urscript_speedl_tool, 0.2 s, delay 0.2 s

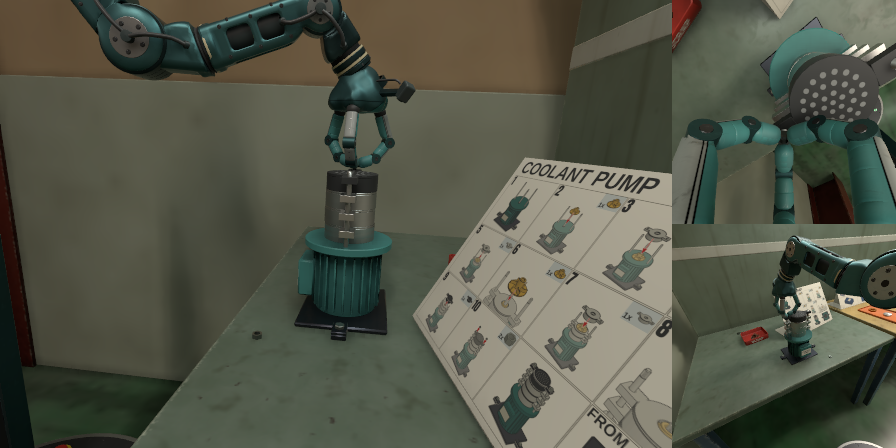R 35 55 651, 1 100 0, -96 1 -29, 9, tips 0 -13 136, 11 6 136, -12 7 136. Base. Camera 287, 1 23 97, 100 -5 0

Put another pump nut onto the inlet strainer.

speedl(in_tool([0.002, -0.003, -0.001, 0.02, 0.04, -0.99]), a=5)
rq_move(217)
set_thumb([0.000, -0.029, 0.005])
set_index([0.027, 0.014, 0.005])
set_middle([-0.029, 0.020, 0.001])
set_base([0.000, 0.000, 0.00])
